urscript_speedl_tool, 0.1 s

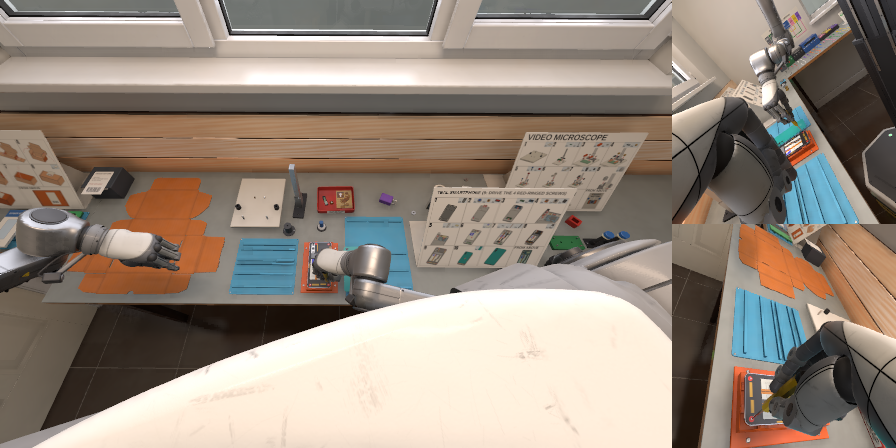R -25 724 236, -2 100 -2, -88 -1 48, 4, tips 17 42 133, 26 62 135, 7 63 134, -11 36 73. L -409 596 219, 30 95 0, -95 30 0, 0, tips 23 -48 87, 19 -50 134, 6 -47 80, -11 -44 71. Base. Head -18 60. Camera 837, 0 87 50, 100 0 0

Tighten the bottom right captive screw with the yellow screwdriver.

speedl(in_tool([0.000, 0.000, 0.000, 0.00, 0.00, 0.00]), a=5) # right
rq_move(255) # right
set_thumb([0.000, 0.000, 0.000]) # right
set_index([0.000, 0.000, 0.000]) # right
set_middle([0.000, 0.000, 0.000]) # right
set_ring([0.000, 0.000, 0.000]) # right
speedl(in_tool([-0.002, 0.004, 0.001, 0.00, 0.00, 0.00]), a=5) # left
rq_move(255) # left
set_thumb([0.000, 0.000, 0.000]) # left
set_index([0.000, 0.000, 0.000]) # left
set_middle([0.000, 0.000, 0.000]) # left
set_ring([0.000, 0.000, 0.000]) # left
set_base([0.000, 0.000, 0.00])
set_head([0.00, 0.00])
